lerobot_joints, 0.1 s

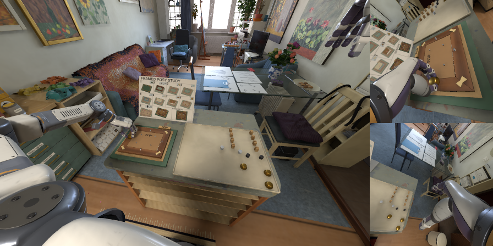R joints 125 30 -81 74 -94 98 -137, 591 -161 543, 0 0 -100, 100 0 0, 96, tips 15 -12 123, 21 106 124, 4 106 125, -13 107 122, -28 104 102. L joints 65 88 -86 79 133 -56 -80, 444 544 60, 0 -1 -100, -63 78 -1, 18, tips 15 -30 124, 24 -61 126, 6 -63 126, -10 -42 56, -22 -41 51. Torso joints 718. Base. Head 25 41. Camera 127 35 598, 68 32 -66, 42 -91 0
{"right_j1.pos": 125.3, "right_j2.pos": 30.1, "right_j3.pos": -80.5, "right_j4.pos": 73.7, "right_j5.pos": -93.9, "right_j6.pos": 97.8, "right_j7.pos": -136.8, "right_grip.pos": 100, "right_thumb_x.pos": 14.9, "right_thumb_y.pos": -12.0, "right_thumb_z.pos": 123.1, "right_index_x.pos": 21.1, "right_index_y.pos": 105.6, "right_index_z.pos": 124.2, "right_middle_x.pos": 4.0, "right_middle_y.pos": 106.3, "right_middle_z.pos": 125.3, "right_ring_x.pos": -12.5, "right_ring_y.pos": 106.7, "right_ring_z.pos": 121.6, "right_little_x.pos": -28.1, "right_little_y.pos": 104.4, "right_little_z.pos": 102.2, "left_j1.pos": 64.8, "left_j2.pos": 88.1, "left_j3.pos": -85.9, "left_j4.pos": 78.7, "left_j5.pos": 133.3, "left_j6.pos": -56.5, "left_j7.pos": -80.0, "left_grip.pos": 18, "left_thumb_x.pos": 15.3, "left_thumb_y.pos": -29.6, "left_thumb_z.pos": 124.4, "left_index_x.pos": 24.2, "left_index_y.pos": -61.1, "left_index_z.pos": 125.9, "left_middle_x.pos": 6.4, "left_middle_y.pos": -63.3, "left_middle_z.pos": 125.8, "left_ring_x.pos": -10.0, "left_ring_y.pos": -42.4, "left_ring_z.pos": 56.2, "left_little_x.pos": -21.8, "left_little_y.pos": -41.5, "left_little_z.pos": 51.2, "t1.pos": 718.4, "forward.pos": 0.0, "left.pos": 0.0, "turn_left.pos": 0.0, "pan.pos": 24.8, "tilt.pos": 41.3}

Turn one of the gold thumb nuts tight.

{"right_j1.pos": 125.3, "right_j2.pos": 30.0, "right_j3.pos": -80.5, "right_j4.pos": 73.6, "right_j5.pos": -93.9, "right_j6.pos": 97.8, "right_j7.pos": -136.8, "right_grip.pos": 100, "right_thumb_x.pos": 14.9, "right_thumb_y.pos": -12.0, "right_thumb_z.pos": 123.1, "right_index_x.pos": 21.1, "right_index_y.pos": 105.6, "right_index_z.pos": 124.3, "right_middle_x.pos": 3.9, "right_middle_y.pos": 106.3, "right_middle_z.pos": 125.3, "right_ring_x.pos": -12.6, "right_ring_y.pos": 106.7, "right_ring_z.pos": 121.6, "right_little_x.pos": -28.1, "right_little_y.pos": 104.3, "right_little_z.pos": 102.2, "left_j1.pos": 64.8, "left_j2.pos": 88.0, "left_j3.pos": -85.9, "left_j4.pos": 78.3, "left_j5.pos": 133.3, "left_j6.pos": -56.6, "left_j7.pos": -80.1, "left_grip.pos": 27, "left_thumb_x.pos": 15.2, "left_thumb_y.pos": -24.6, "left_thumb_z.pos": 124.3, "left_index_x.pos": 24.1, "left_index_y.pos": -67.3, "left_index_z.pos": 125.9, "left_middle_x.pos": 6.4, "left_middle_y.pos": -68.4, "left_middle_z.pos": 125.8, "left_ring_x.pos": -10.5, "left_ring_y.pos": -41.9, "left_ring_z.pos": 56.7, "left_little_x.pos": -21.3, "left_little_y.pos": -41.1, "left_little_z.pos": 51.5, "t1.pos": 718.4, "forward.pos": 0.0, "left.pos": 0.1, "turn_left.pos": 0.0, "pan.pos": 24.8, "tilt.pos": 41.2}
